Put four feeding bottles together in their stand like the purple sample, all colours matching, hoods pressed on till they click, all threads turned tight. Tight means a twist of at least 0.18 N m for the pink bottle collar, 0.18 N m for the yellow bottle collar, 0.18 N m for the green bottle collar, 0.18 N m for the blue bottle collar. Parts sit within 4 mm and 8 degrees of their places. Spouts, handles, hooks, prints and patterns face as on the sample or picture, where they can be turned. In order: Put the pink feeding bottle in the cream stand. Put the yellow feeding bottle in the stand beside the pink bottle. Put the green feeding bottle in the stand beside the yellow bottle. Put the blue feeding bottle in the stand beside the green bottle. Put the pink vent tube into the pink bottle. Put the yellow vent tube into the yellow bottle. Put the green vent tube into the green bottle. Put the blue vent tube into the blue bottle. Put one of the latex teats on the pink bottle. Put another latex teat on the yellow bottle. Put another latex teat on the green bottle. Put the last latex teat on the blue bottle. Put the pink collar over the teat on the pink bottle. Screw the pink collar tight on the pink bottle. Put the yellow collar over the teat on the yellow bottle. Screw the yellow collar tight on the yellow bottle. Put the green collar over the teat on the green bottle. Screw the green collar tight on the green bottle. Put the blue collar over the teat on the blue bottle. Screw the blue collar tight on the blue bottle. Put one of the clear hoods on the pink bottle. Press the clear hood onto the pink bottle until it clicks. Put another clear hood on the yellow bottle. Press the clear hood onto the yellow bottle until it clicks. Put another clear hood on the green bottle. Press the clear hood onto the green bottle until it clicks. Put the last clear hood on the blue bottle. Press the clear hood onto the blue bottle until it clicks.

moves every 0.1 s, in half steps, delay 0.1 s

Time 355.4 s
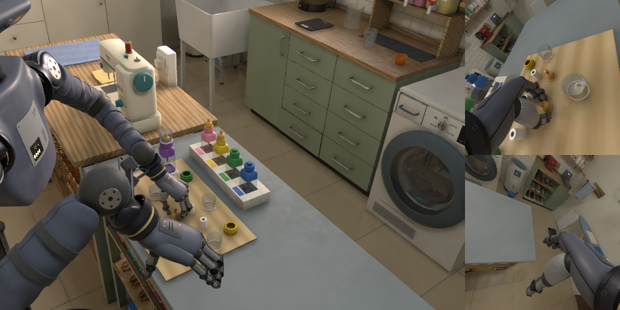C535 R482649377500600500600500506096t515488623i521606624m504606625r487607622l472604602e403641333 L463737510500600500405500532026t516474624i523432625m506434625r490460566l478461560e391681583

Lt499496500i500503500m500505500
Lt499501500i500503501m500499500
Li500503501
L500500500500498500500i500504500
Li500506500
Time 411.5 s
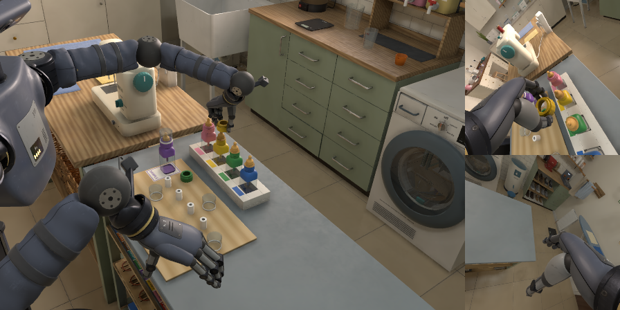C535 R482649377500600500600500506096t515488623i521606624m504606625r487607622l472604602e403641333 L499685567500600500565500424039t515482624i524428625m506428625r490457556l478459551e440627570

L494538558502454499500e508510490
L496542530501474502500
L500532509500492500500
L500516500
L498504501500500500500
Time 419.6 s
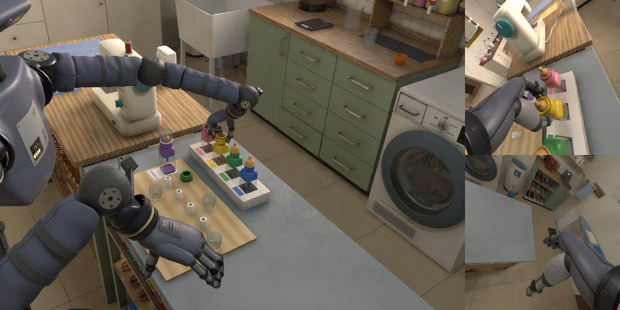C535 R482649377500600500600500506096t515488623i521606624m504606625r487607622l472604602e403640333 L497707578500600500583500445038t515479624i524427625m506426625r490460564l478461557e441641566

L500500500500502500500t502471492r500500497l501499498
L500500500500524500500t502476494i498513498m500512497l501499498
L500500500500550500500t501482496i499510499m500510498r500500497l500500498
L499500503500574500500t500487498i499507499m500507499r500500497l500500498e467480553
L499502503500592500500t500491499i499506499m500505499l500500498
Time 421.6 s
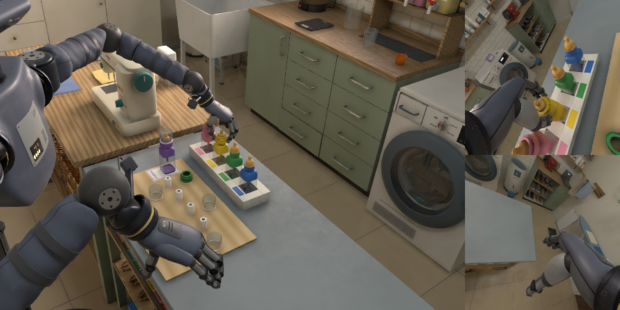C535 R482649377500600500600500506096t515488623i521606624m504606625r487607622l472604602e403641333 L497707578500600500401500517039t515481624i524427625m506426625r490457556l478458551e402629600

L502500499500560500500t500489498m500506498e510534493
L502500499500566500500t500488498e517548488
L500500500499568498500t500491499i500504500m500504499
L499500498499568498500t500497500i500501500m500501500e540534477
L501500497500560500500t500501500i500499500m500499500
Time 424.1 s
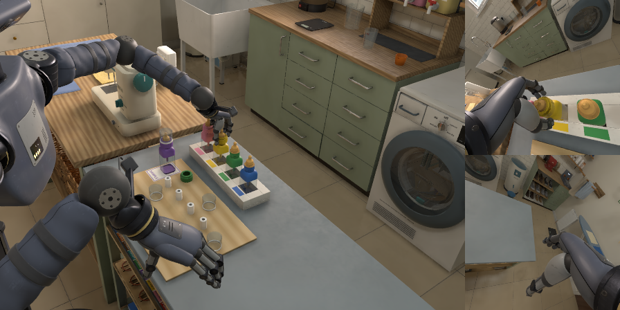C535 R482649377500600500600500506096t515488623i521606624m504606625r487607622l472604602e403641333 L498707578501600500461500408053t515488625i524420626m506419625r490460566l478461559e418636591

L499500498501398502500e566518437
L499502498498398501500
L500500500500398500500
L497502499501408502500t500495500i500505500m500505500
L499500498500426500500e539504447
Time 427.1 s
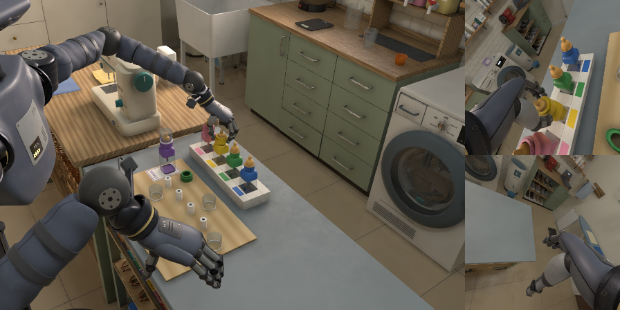C535 R482649377500600500600500506096t515488623i521606624m504606625r487607622l472604602e402640333 L497708578499600500403499522039t515481625i524427626m506427625r490457556l478458551e401632600

L502502499500566500500t500493499r500500501l500501501e515540489
L502500499499568498500t500492499e526552484
L499502498499568498500t500496500i500502500m500502500
L500502500500566500500t500499500i500499500m500499500r500500499l500499499
L502500499500546500500t500501500i500498500m500498500
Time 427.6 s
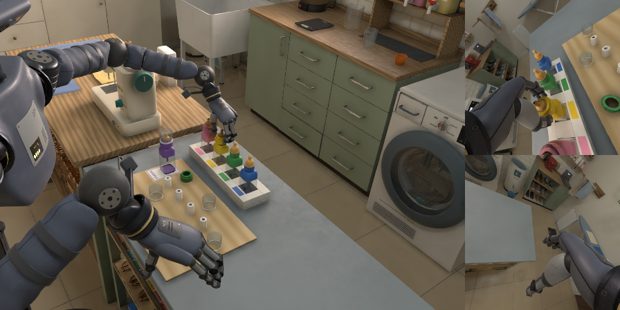C535 R482649377500600500600500506096t515488623i521606624m504606625r487607622l472604602e403641333 L497708578500600500432500574040t515482625i524427625m506427625r490457557l478459552e407641597

L501502497500516500500t500503500i500497500m500497500
L499500498500484500500t499504500i500496500m500496500
L498500501500458500500t500505500i500494500m500494500r500501502l500500501
L499498503502442499500r500501504l501502505
L498498501502434499500t500501500l501504505
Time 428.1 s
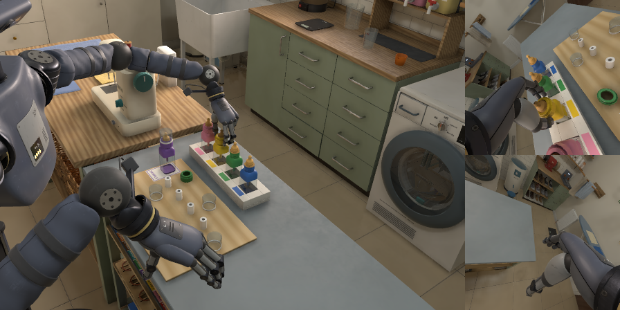C535 R483649377500600500600500506096t515488623i521606624m504606625r487607622l472604602e403641333 L498708578500600500436500577049t515486625i524422625m506422625r490457556l478458551e408642596

L500498500500432500500r500502506l501501504
L500500500500434500500r500501505l500500502
L501500497500438500500r500501505l501500502
L499500498498440501500r500500502l500500502
L500498500500438500500r500500502
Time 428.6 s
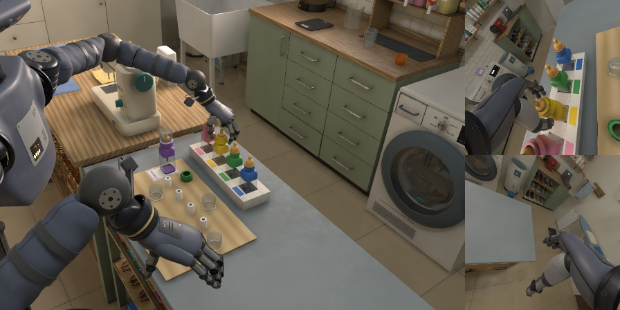C535 R482649377500600500600500506096t515488623i521606624m504606625r487607622l472604602e403641333 L497708578499600501403499525053t515488625i524420625m506419625r490460564l478460557e400637600

L500500500500432500500l500500502
L500500500499428498500
L501498502500422500500
L503498501500410500500
L503500501502400499500
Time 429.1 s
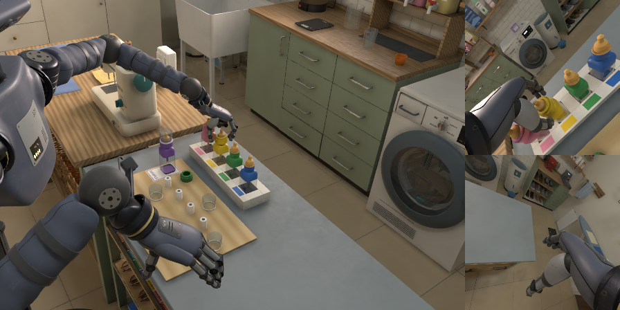C535 R482649377500600500600500506096t515488623i521606624m504606625r487607622l472604602e403641333 L497708578500600499408499461053t515487625i524420625m506419625r490460566l478461559e402639599

L502500499502398499500
L502500499501396502500e575516452
L500502500499396503500
L500500500501398502500
L499502498501398502500
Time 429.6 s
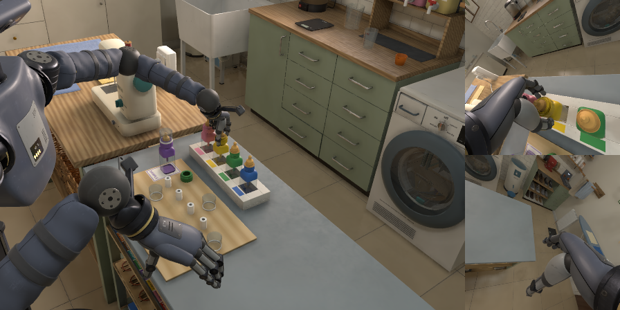C535 R482649377500600500600500506096t515488623i521606624m504606625r487607622l472604602e403641333 L498707578501600500480500402053t515487625i524420625m506419625r490460566l478461559e420644588

L499500498499398503500
L499500498498398501500e560508430
L499500498500408500500t500495500i500505500m500505500
L500500500501426502500
L498502501501450502500i500505500m500505500e528490461
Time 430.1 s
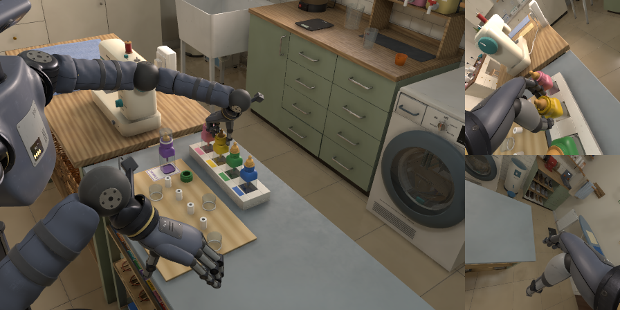C535 R483649377500600500600500506096t515488623i521606624m504606625r487607622l472604602e403641333 L498707578500600500568500427052t515487625i524420625m506420625r490460566l478461559e437649570

L498500501500478500500t500495500i500504500m500505500
L501498502t500492498i500504499m500504499r500500499
Lt502477495i499511498m500510497r500500497l501500498
Lt503464488i498518496m500516494
Lm500517494r500500497l501500497
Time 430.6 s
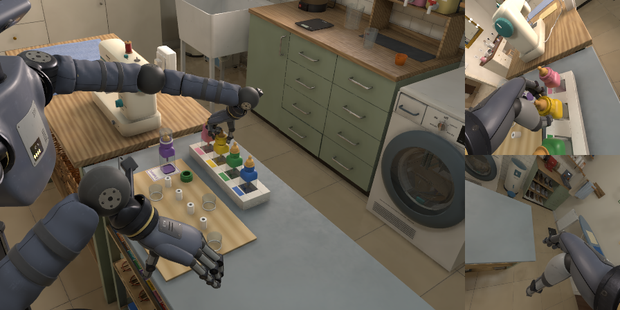C535 R482649377500600500600500506096t515488623i521606624m504606625r487607622l472604602e403641333 L498708578500600500583500445039t515480624i524426625m506426625r490460565l479461559e441647565

Lt503468490i498519496r500500497
L498500501500510500500t502475493i498514497m500513496r500500497l501500498
L498500501500536500500t502481496i498512498m500510498r500500497l500500498
L500502500500562500500t501486497i499508499m500507499r500500497l500500498
L500502500500584500500t500490498i499506499m500505499l500500498
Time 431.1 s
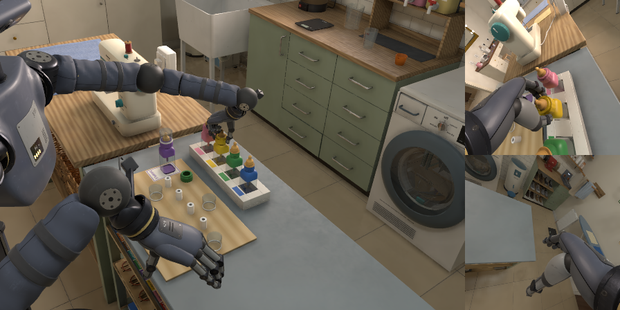C535 R483649377500600500600500506096t515488623i521606624m504606625r487607622l472604602e403641333 L498708578500600500576500434038t515479624i524426625m506427625r490460561l479460555e439647568

L500502500499598498500t500493499i500505499m500504499r500499497l500499498e446486569
L498502501499602498500t500495499i499504499m500503499l500499498
L500502500500600500500r499499499
L499502498500600500500t500491498i499505499m500503499r499498500l500499500e435476561
L499502498498602501500t500487498i500507499m500505499l500499500
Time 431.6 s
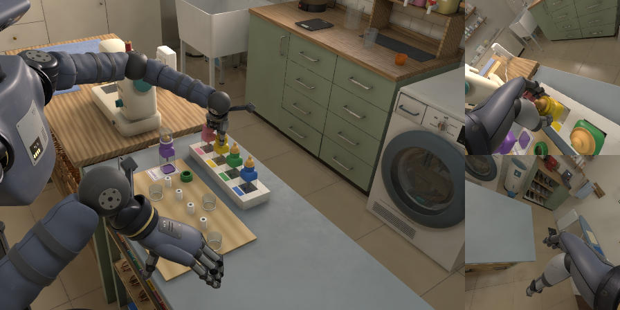C535 R482649377500600500600500506096t515488623i521606624m504606625r487607622l472604602e403640333 L498708578500600500496500400040t515481624i524426625m506427625r490459557l479459552e424644585

L499502498498602501500t501480496i499510498m500509498
L500502500500600500500t501477495i499512498m500511497r500499499l500500499
L500502500500600500500m500510497
L502502499497596499500t501480496i499511498m500509498l500500499e446480527
L502502499497582499500t501483496i499509498m500508498r500500499
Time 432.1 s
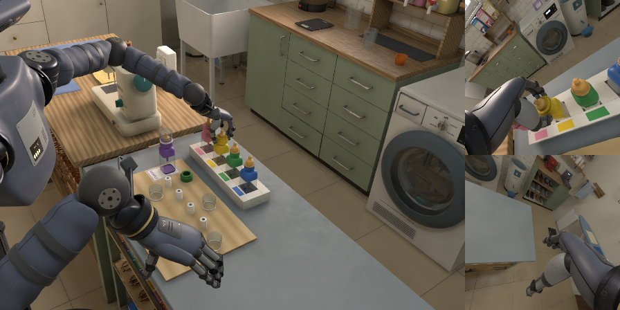C535 R482649377500600500600500506096t515488623i521606624m504606625r487607622l472604602e403641333 L497708578499600501415500447038t515480624i524426625m506427625r490457557l478459552e405639598

L500502500498570501500t501486497i499508498m500506498e484478509
L500502500498566501500t501488498i499507499m500505499
L503502501500562500500t501489498
L501502502500558500500t501487498
L501502502500558500500m500506499
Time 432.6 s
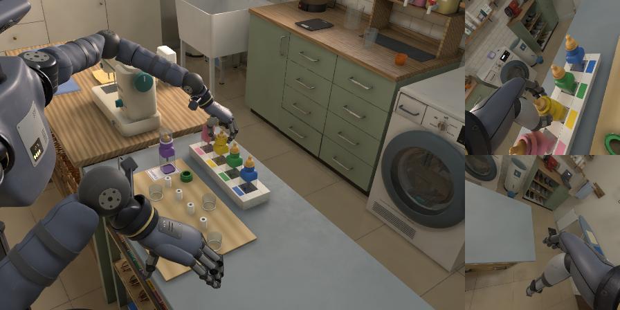C535 R482649377500600500600500506096t515488623i521606624m504606625r487607622l472604602e403641333 L497708578499600500401499514039t515480624i524426625m506427625r490457556l478458551e400635601

L501502502500562500500t501488498
L502502499499566498500m500505499e520536486
L501500497499566498500t500490498i499506499m500504499e527546481
L499500498500566500500t500496500i500502500m500502500
L499502498500562500500t499500500i500499500m500499500
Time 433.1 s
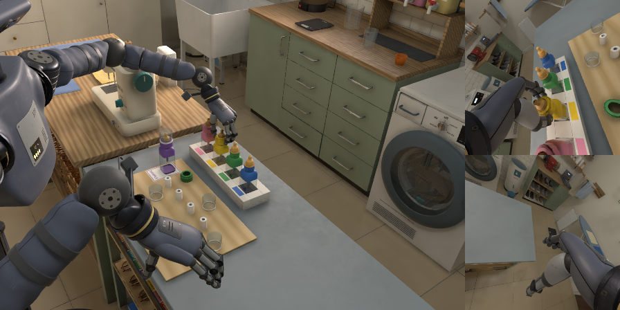C535 R482649377500600500600500506096t515488623i521606624m504606625r487607622l472604602e403641333 L498708578500600500425500567039t516481624i524426625m506427625r490457556l478458551e405642598

L501500497500540500500t500502500i500498500m500498500
L501500497500510500500t500502500i500497500m500496500
L500500500500478500500t500503500i500496500m500495500
L497500503500452500500t500505500i500495500m500494500r500501502l501502502
L498498501500438500500t500504500r500502506l501503503
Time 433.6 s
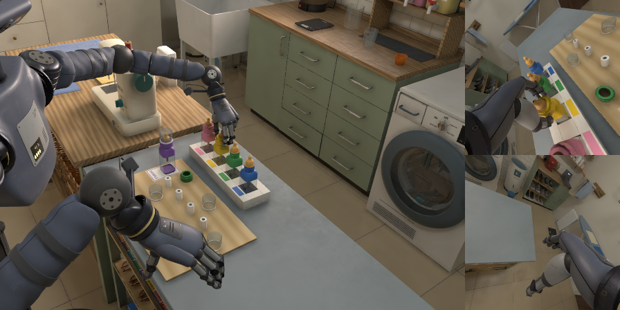C535 R483649377500600500600500506096t515488623i521606624m504606625r487607622l472604602e403641333 L498708578500600500442500582045t515484625i524423625m506423625r490457556l478458551e410644595

L498498501502434499500r500501505l501502505
L500498500502434499500r500501503
L501500497500434500500r500500502l500500503
L501500497498436501500r500500502
L500500500498438501500r500500502l500500502
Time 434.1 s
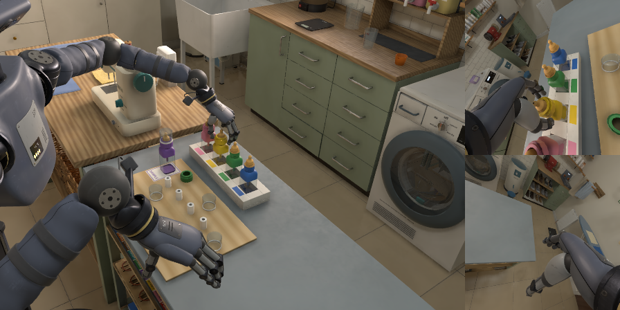C535 R482649377500600500600500506096t515488623i521606624m504606625r487607622l472604602e403641333 L497708578499600501406499533053t515488625i524420625m506419625r490459562l479461556e400640600

L498500501500436500500r500500502
L500498500500430500500r500500502l501500502
L503498501499426498500
L503500501502418499500r500501501
L502500499502406499500r500501501
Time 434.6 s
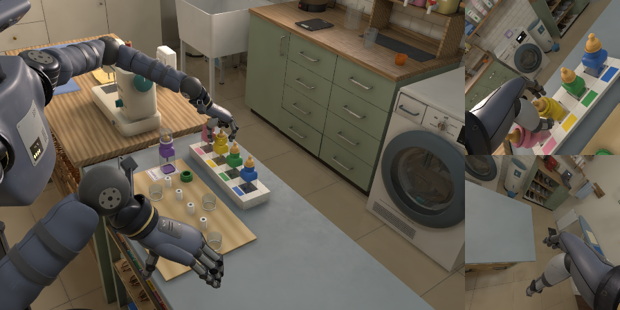C535 R482649377500600500600500506096t515488623i521606624m504606625r487607622l472604602e403641333 L497708578500600499404499471053t515488625i524420625m506419625r490459565l479461559e401640600

L502498499500398500500
L500500500500394500500e574522455
L500502500501394502500
L500500500501396502500
L500502500499396503500
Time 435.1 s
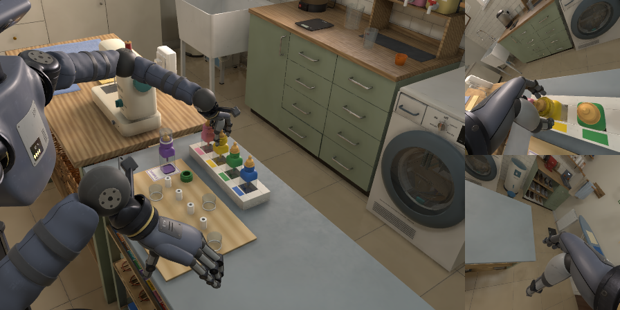C535 R482649377500600500600500506096t515488623i521606624m504606625r487607622l472604602e403641333 L498708578501600500469500405053t515488625i524419625m506419625r490460566l479461559e417647590

L500502500499394503500e571514430
L499502498501404502500t500491500i500508500m500509500
L499498498501424502500t500488500i500512500m500512500
L497500499500452500500t500488500m500511500
L499500498500480500500t500490498i499504499m500504498r500500499
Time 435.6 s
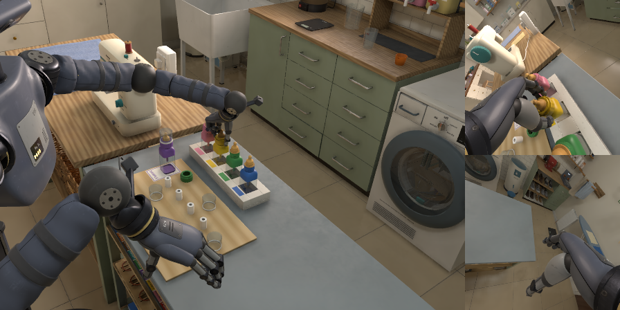C535 R483649377500600500600500506096t515488623i521606624m504606625r487607622l472604602e403641333 L498708578500600500556500417041t515482625i524426626m506425626r490460566l479461559e434651573

Lt503474492i498510497m500510495r500500497l500499498
L500500500t505460485i497517495m500517493l501500497
Lt505461485i498519495m499519493r500500497l501500497
Lt504460485i498523494m499522492r500500497l501500497
L498500501500504500500r500500497
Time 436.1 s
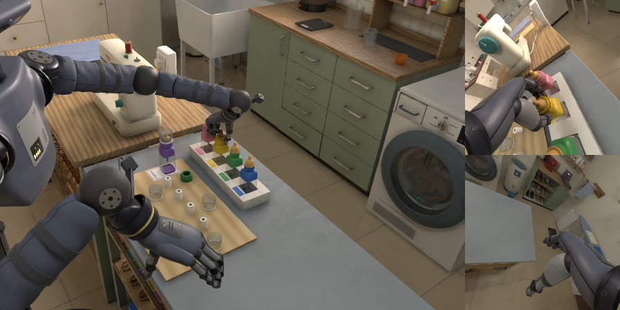C535 R482649377500600500600500506096t515488623i521606624m504606625r487607622l472604602e403641333 L498708578500600500563500422037t515478624i524426625m506426625r490460563l479461557e435651571

L498500501500528500500r500500497l500500498
L500502500500554500500t504460484r500499497l500500498
L501502502500580500500
L498500501500598500500i496521494m501520493r500499498l500499498e441480567
L498500501500606500500
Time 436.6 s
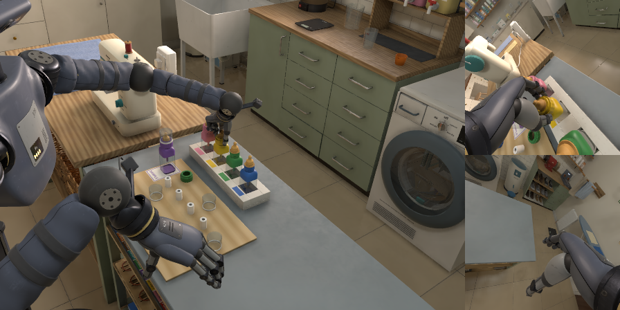C535 R482649377500600500600500506096t515488623i521606624m504606625r487607622l472604602e403641333 L498708578500600500529500404037t515479624i525428625m505427625r490459559l479461553e429651578

L498502501500606500500t504461485r500499498
L498502501500606500500
L500500500498606501500l500499499e425472552
L500502500497606499500r499499499
L500502500499604498500
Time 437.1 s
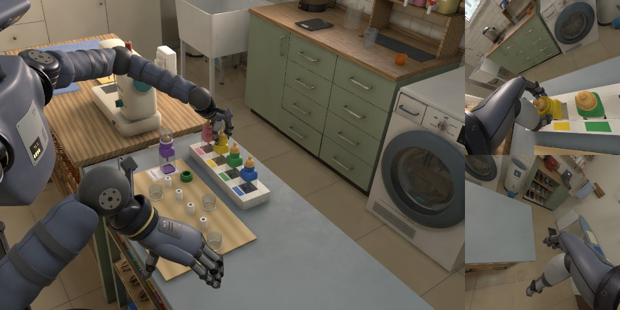C535 R482649377500600500600500506096t515488623i521606624m504606625r487607622l472604602e403640333 L497708578499600500433499425037t516479624i524427625m506427625r490458557l479460552e410644595

L500502500499592498500e458472524
L503502501497576499500
L503502501498568501500
L503502501500566500500
L501502502499564498500
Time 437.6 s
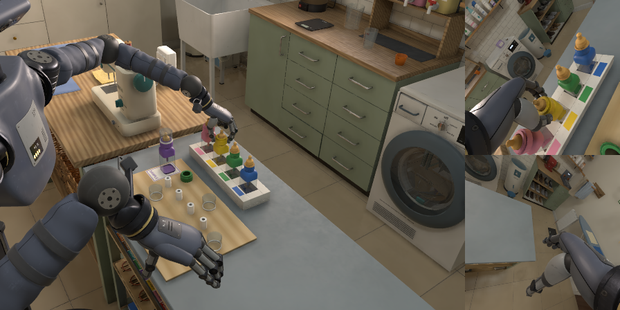C535 R482649377500600500600500506096t515488623i521606624m504606625r487607622l472604602e403641333 L497709578499600500400499499037t516479624i524427625m506427625r490458556l478459551e400638600

L501502502499562498500
L503502501500562500500t502462485i498521494r500499500l500499500
L502502499500564500500
L501500497499554498500
L500500496499528498500t497462485m500518493
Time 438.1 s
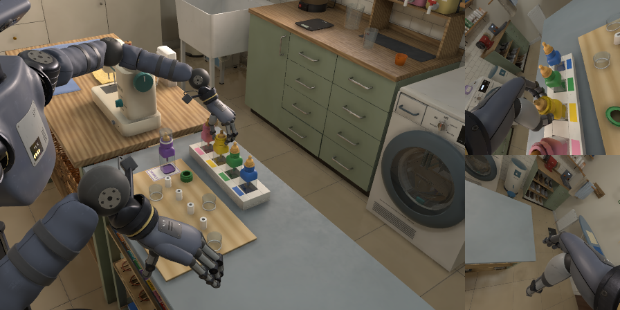C535 R482649377500600500600500506096t515488623i521606624m504606625r487607622l472604602e403641333 L497709578499600500416499555037t520479624i524427625m506428625r490457556l478458551e403641599

hold
L500500496500504500500t494462486i497520494m500516494
L500500496
hold
L500500496499508498500t493462486m501517494
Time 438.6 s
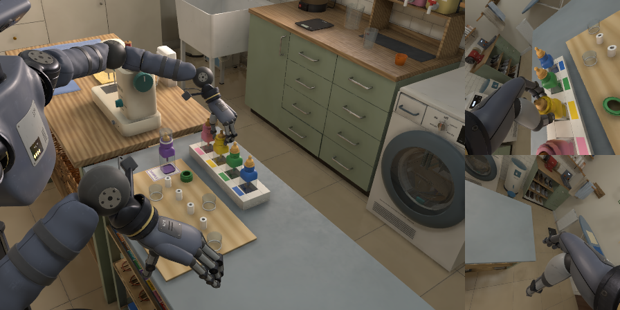C535 R482649377500600500600500506096t515488623i521606624m504606625r487607622l472604602e403641333 L498709578500600500424500564036t521479624i523427625m505428625r490457556l478458551e405642598

L500500496500520500500
L500500496500528500500t492461485i499521494
L500500496500532500500
L500500496500528500500t490462485
hold
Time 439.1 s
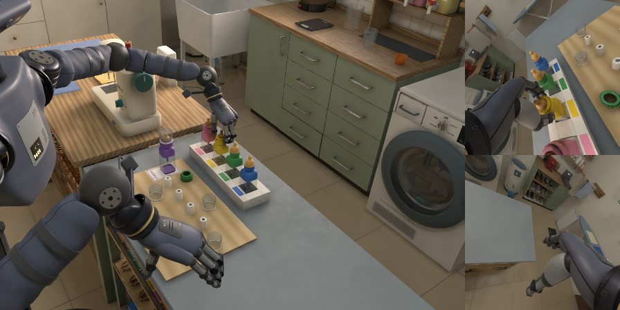C535 R482649377500600500600500506096t515488623i521606624m504606625r487607622l472604602e403641333 L498709578500600500435500576036t522479624i523427625m505429625r490457556l478458551e408644596

Lt487462486i498520495
L498500496
Lt486462485i499519495m501516494
Lt494478495i500510498m501509497
Lt500498500i500501500m500501500
L499500498500502500500t501501500i499498500m500499500e504494500
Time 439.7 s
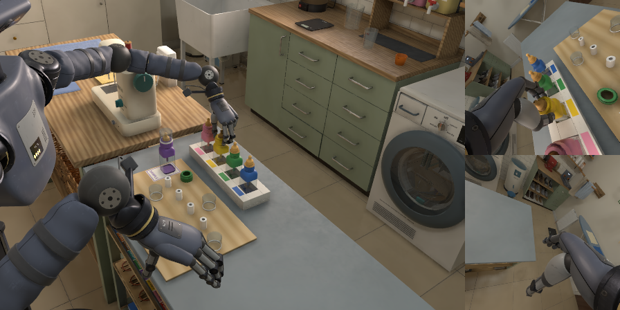C535 R482649377500600500600500506096t515488623i521606624m504606625r487607622l472604602e403641333 L498709578500600500439500579036t522479624i524428625m505428625r490457556l478458551e409644595

Lt500502500i500497500m500497500
L500500500500500500500t500502500i500496500m500496500
L500500500500498500500t498507500i500493500m500493500r500501502l500501501
L501494502500496500500t495509500i500492500m500492500r500500503l500500503
L501480502t494509500i500492500m501492500r500500504l501502505
